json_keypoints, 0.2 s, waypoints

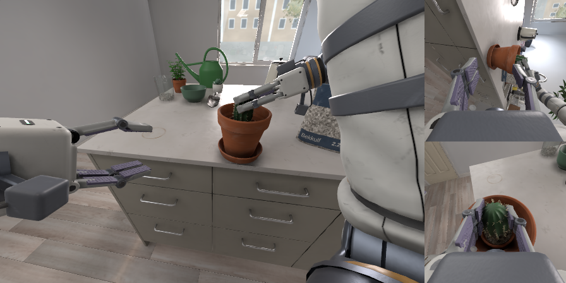R 356 -361 1086, 73 48 -48, 50 -86 -10, 40. L 331 -67 1065, 31 -85 -43, 15 -40 90, 65. Camera 91 -53 1216, 67 -49 -56, -59 -80 0
{"right": {"points": [268.1, -418.3, 1144.3, 341.5, -335.3, 1089.4, 371.0, -386.8, 1083.5]}, "left": {"points": [293.8, 35.1, 1115.6, 337.6, -83.8, 1103.2, 324.5, -49.9, 1025.9]}}

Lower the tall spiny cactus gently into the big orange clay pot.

{"right": {"points": [268.3, -419.0, 1129.5, 342.2, -338.4, 1073.2, 369.2, -385.4, 1067.7]}, "left": {"points": [293.7, 35.4, 1115.4, 337.5, -83.5, 1103.1, 324.4, -49.7, 1025.8]}}
